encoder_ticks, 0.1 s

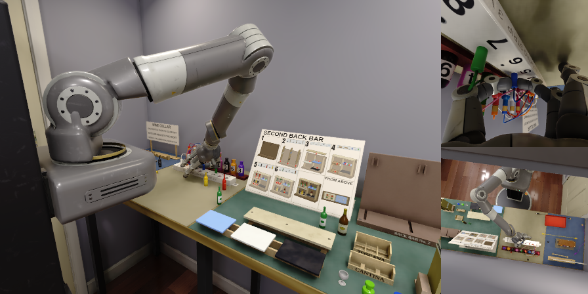R joints 29 68 52 107 -80 13 -91, 631 261 903, 26 55 -79, -90 44 0, 6, tips 0 -16 156, 30 95 176, 0 13 158, -30 96 176. Torso joints 860. Base. Camera -106 -501 1275, 73 64 -25, 66 -75 1
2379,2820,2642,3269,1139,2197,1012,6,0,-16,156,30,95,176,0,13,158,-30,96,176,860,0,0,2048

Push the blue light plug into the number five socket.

2378,2825,2637,3266,1138,2196,1012,0,0,-11,154,30,109,169,0,2,153,-30,110,168,859,0,0,2048
